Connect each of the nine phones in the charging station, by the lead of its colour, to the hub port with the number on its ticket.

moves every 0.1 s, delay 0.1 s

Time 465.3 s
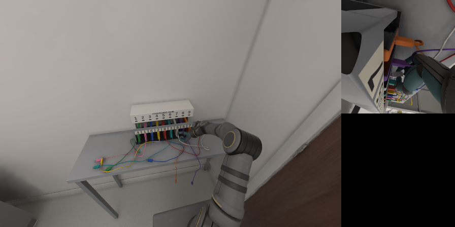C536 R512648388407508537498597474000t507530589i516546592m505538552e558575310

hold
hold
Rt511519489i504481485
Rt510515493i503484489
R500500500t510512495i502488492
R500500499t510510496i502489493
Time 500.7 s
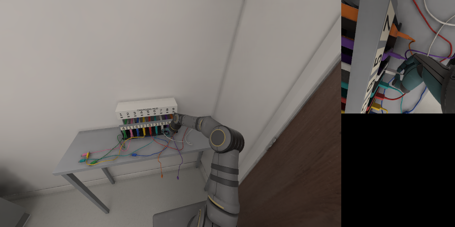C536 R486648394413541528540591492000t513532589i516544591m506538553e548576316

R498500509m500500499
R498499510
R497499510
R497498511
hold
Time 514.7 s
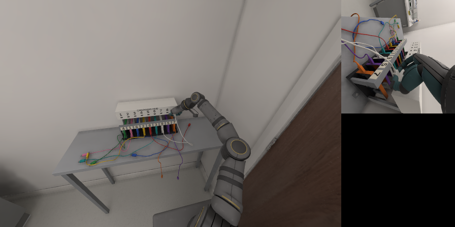C536 R507618406487586549402496480005t515526590i515551592m506538553e565597320

hold
hold
hold
hold
hold
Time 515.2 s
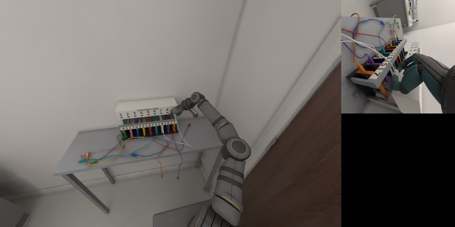C536 R507618406487586549402496480005t515526590i515551592m506538553e565597320

hold
hold
hold
hold
hold
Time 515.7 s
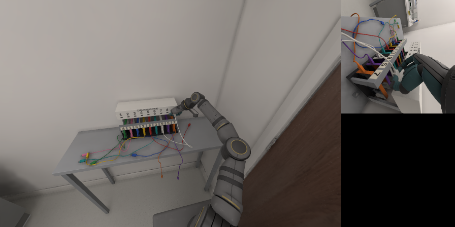C536 R507618406487586549402496480005t515526590i515551592m506538553e565597320

hold
hold
hold
hold
hold
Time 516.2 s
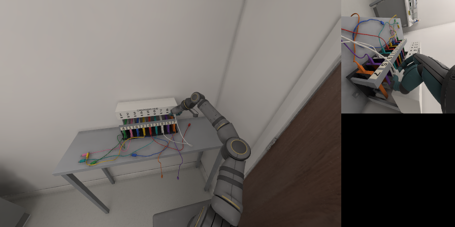C536 R507618406487586549402496480005t515526590i515551592m506538553e565597320

hold
hold
hold
hold
hold
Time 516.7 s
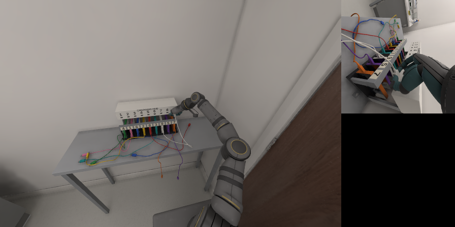C536 R507618406487586549402496480005t515526590i515551592m506538553e565597320

hold
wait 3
R500499502498499500500
R500499505495498499500
R499499507493497499500
R498499507493497499500
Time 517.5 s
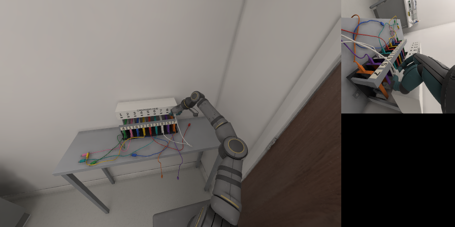C536 R507618407487588545402496479005t515526590i515551592m506538553e560597322

R498499506496498499500
R498500505
R498500504
R498500504
R500499503500499499500
